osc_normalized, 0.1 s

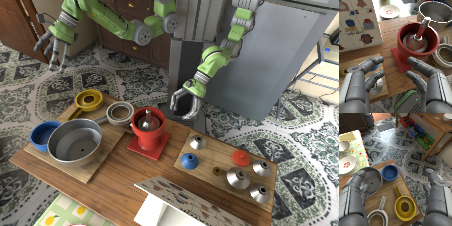R 463 -568 360, 51 -49 -71, -70 -72 0, 126, tips 18 -74 147, 18 74 147, -18 74 147, -18 -74 147. L 517 -55 193, 53 -43 -73, -63 -78 0, 51, tips 18 33 147, 18 -33 147, -18 -33 147, -18 33 147. Base. Camera 1051 -93 807, -65 -1 -76, -8 100 5

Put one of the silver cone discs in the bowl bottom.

[0.000, 0.000, 0.000, 0.000, 0.000, 0.000, -1.00, 0.000, 0.000, 0.000, 0.000, 0.000, 0.000, 0.000, 0.000, 0.000, 0.000, 0.000, 0.000, -0.007, 0.121, -0.091, 0.001, 0.013, 0.098, 0.21, 0.000, 0.000, 0.000, 0.000, 0.000, 0.000, 0.000, 0.000, 0.000, 0.000, 0.000, 0.000, 0.000, 0.000, 0.000]
